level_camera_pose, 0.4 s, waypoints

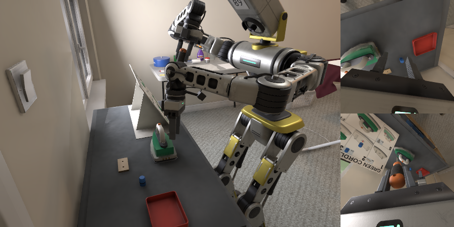R 40 202 977, -32 92 -24, 86 18 -47, 33. L -2 392 664, -7 98 -20, -24 -21 -95, 50. Base. Camera 574, -2 43 90, 100 4 0
R510551494468592476586518453033 L499598416493598480476479405050 B500500500

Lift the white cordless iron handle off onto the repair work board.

R510551494468592476586518453000 L496598424499599486518486403050
